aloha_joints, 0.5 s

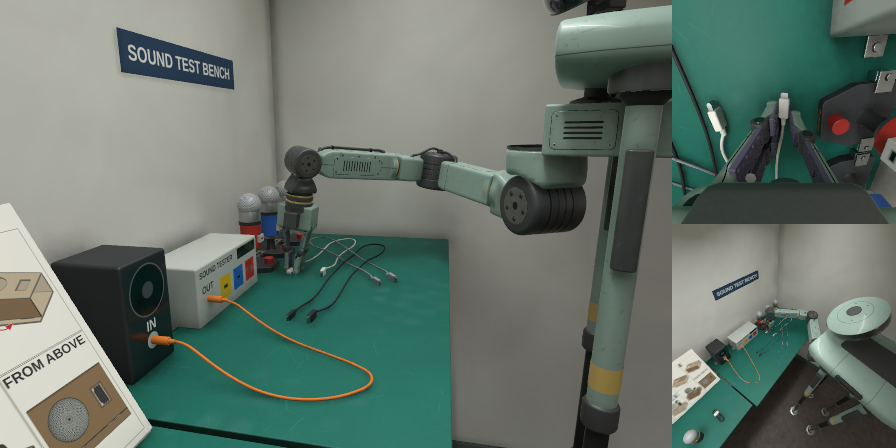R joints 48 94 -83 103 90 -90 -45, 753 41 820, 12 3 -99, 98 18 13, 15. Torso joints 578. Base. Camera 169 897 1145, 47 -86 -22, -88 -48 -1
[0.835, 1.638, -1.454, 1.802, 1.577, -1.575, -0.783, 0.12, 0.578, 0.000, 0.000, 0.000]

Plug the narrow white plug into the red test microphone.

[0.768, 1.655, -1.477, 1.679, 1.660, -1.644, -0.835, 0.12, 0.578, 0.000, 0.000, 0.000]
